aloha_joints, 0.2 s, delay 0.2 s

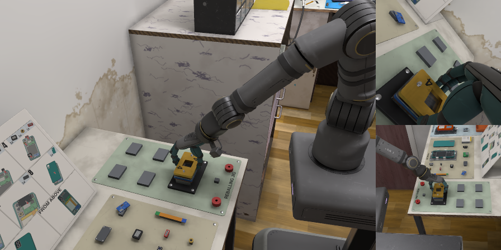R joints -70 19 -52 125 -20 11 47, 467 115 49, 0 -3 -100, 99 -10 0, 49, tips 13 9 104, 18 70 105, 3 70 106. Torso joints 496. Base. Camera 309 728 660, 19 -78 -60, -98 -21 -4
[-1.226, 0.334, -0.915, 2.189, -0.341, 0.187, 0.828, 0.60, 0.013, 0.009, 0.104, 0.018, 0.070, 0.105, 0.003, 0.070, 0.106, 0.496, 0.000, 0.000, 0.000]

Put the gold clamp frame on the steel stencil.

[-1.211, 0.347, -0.900, 2.187, -0.332, 0.177, 0.826, 0.42, 0.012, 0.026, 0.102, 0.018, 0.059, 0.104, 0.004, 0.061, 0.104, 0.496, 0.000, 0.000, 0.000]
